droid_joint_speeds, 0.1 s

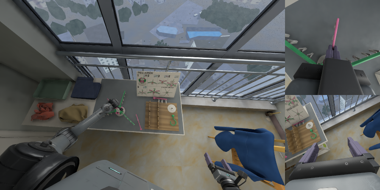R joints -44 6 50 127 -61 -24 -142, 257 -447 308, 68 4 -73, 3 -100 -3, 94. L joints -7 30 -22 82 -2 -66 99, 371 410 74, 14 38 -91, 94 -33 0, 5. Torso joints 659. Base. Head 22 67. Camera 214 22 1007, 36 15 -92, 37 -93 0

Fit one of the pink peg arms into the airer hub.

[0.00, 0.00, 0.00, 0.00, 0.00, 0.00, 0.00, 0.00, 0.00, 0.00, 0.00, 0.00, 0.00, 0.00, 0.00, 0.71, 0.000, 0.000, 0.000, 0.00, 0.00, 0.00]
